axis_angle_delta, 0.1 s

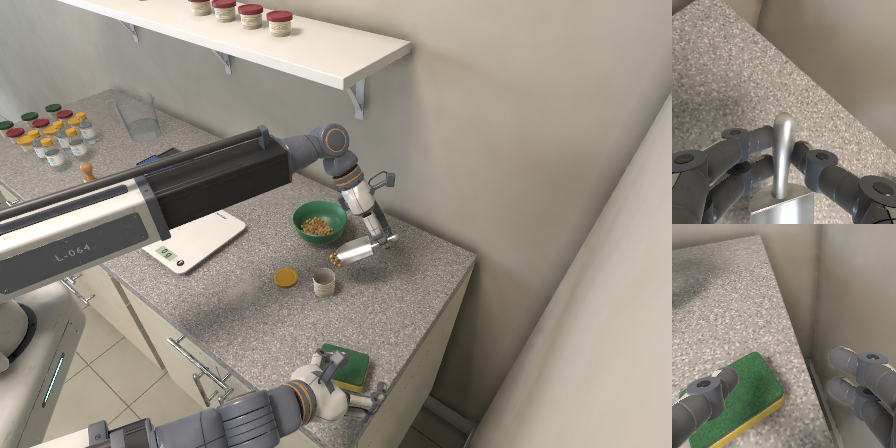R 619 89 92, 66 47 -58, 56 -83 -4, 64, tips 0 -41 145, 12 40 147, -12 40 147. L 727 365 130, 45 -33 -83, -18 -95 27, 7, tips 0 12 145, 12 -13 146, -12 -12 146. Camera 530 -238 735, 11 74 -67, 99 -15 0

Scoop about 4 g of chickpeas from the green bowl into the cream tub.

right position: 0.0 0.0 0.0; gripper: 6.3; thumb: 0.0 0.0 0.0; index: 0.0 0.0 0.0; middle: 0.0 0.0 0.0
left position: 1.4 -2.9 -0.8; rotation: -0.09 0.58 -0.81 4.7; gripper: 0.0; thumb: 0.0 -2.8 -1.6; index: 0.0 2.6 -1.3; middle: 0.0 2.4 -1.3
